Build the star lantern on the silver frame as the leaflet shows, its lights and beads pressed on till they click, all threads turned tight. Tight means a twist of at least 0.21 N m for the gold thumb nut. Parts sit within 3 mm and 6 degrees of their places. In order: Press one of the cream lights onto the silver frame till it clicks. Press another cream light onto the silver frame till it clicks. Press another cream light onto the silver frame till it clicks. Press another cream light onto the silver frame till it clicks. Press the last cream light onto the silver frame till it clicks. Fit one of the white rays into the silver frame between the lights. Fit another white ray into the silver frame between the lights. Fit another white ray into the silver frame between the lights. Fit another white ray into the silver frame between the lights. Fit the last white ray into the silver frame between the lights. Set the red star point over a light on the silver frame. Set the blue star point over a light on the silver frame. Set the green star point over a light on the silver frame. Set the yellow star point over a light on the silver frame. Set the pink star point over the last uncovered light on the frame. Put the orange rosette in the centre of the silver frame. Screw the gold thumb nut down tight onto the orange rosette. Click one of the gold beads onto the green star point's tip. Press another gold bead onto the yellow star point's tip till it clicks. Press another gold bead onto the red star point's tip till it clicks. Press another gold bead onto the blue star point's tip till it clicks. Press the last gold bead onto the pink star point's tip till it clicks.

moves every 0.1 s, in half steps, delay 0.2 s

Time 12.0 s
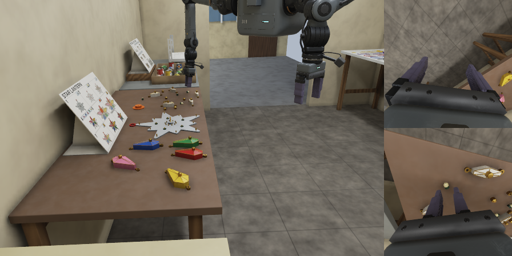C523 R488625733488599494541500409028e497480734 L599576489500600500419500441094e662469498

hold
hold
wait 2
R500506500500490500500
R500514500500482500500
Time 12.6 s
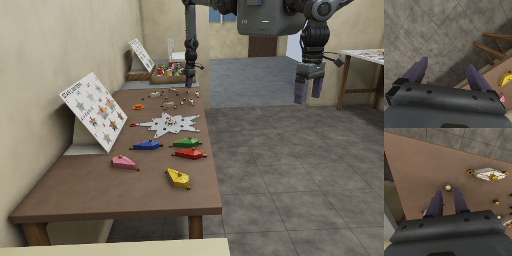C523 R488625733487599494540500409028e497480734 L599576489500600500419500441094e662469498

R500528500500486500500
R500538500500492500500
R502534498500496500500
R502522500
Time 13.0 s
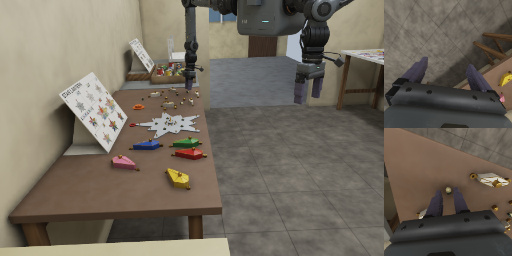C523 R488631733488599493550500413028e497486735 L599576489500600500419500441094e662469498

R500510500
hold
hold
R500500500500500500472
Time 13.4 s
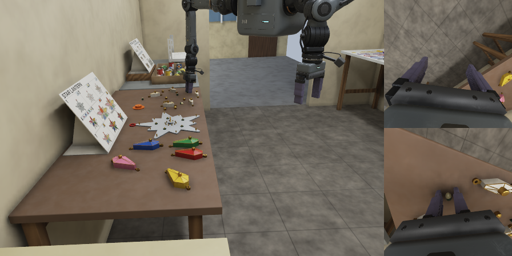C523 R488634733488599493550500413028e497489736 L599576489500600500419500441094e662469498

hold
hold
hold
hold
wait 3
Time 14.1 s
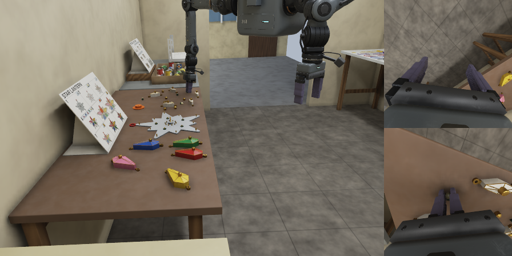C523 R488634733488599493550500413013e497489736 L599576489500600500419500441094e662469498

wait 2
R498486500
R498468498500498500500
R497442492502492498500
R494424477502482496500
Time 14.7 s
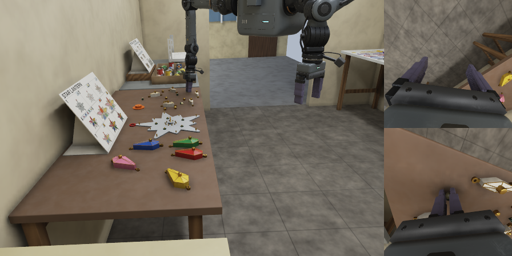C523 R488630732488599493551500414013e497486735 L599576489500600500419500441094e662469498

R480426446507458493500
R473440418511434487500e486442471
R466464397517418485500
R465486389519410488500
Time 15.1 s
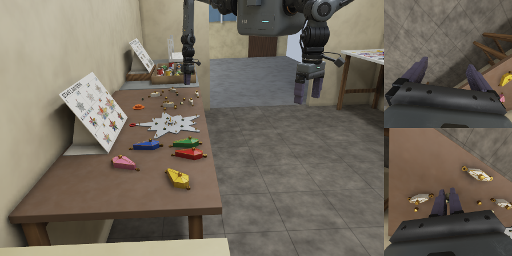C523 R484615721495600496575501433013e495470730 L599576490500600500419500441094e662469498

R467498391521414490500
R468500399522420496500
R467500409520426500500
R472500420518434501500
